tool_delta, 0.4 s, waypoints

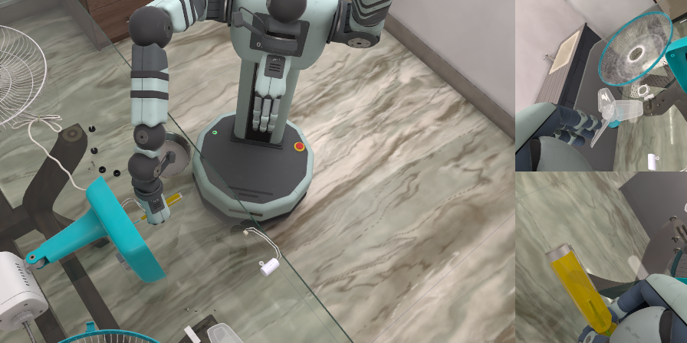R -153 1082 500, -33 91 27, 54 41 -74, 0, tips 14 33 103, 15 40 103, 5 39 51, -9 36 47. L 83 710 568, 0 100 0, 13 0 99, 81, tips 13 10 103, 18 -89 104, 3 -89 105, -11 -90 102. Camera 1133, 9 86 51, 99 -11 0

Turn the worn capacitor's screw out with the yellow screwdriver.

R497495501536498493500t504532481i506475483m500499502r500499501 L501500500
